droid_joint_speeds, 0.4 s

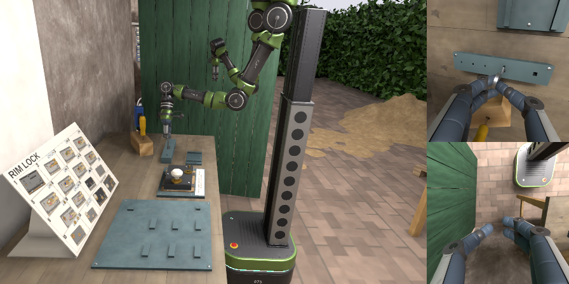R joints 37 0 138 -30 -107 -149, 325 -469 303, -1 0 -100, -8 100 0, 16, tips 0 -17 146, 12 16 147, -12 16 146. L joints -12 15 83 -29 -103 -80, 557 147 97, 3 -20 -98, -5 98 -20, 0, tips 0 5 144, 12 -7 147, -12 -5 145. Torso joints 789. Base. Camera 338 1507 616, -2 -93 -37, -100 -1 6

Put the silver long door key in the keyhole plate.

[-0.01, 0.00, 0.00, -0.01, 0.00, 0.00, 0.88, 0.000, 0.000, 0.000, 0.000, 0.000, 0.000, 0.000, 0.000, 0.000, 0.12, -0.09, 0.31, -0.03, -0.13, -0.22, 1.00, 0.000, 0.000, 0.000, 0.000, -0.003, 0.003, 0.000, 0.006, -0.003, 0.000, 0.000, 0.000, 0.000]
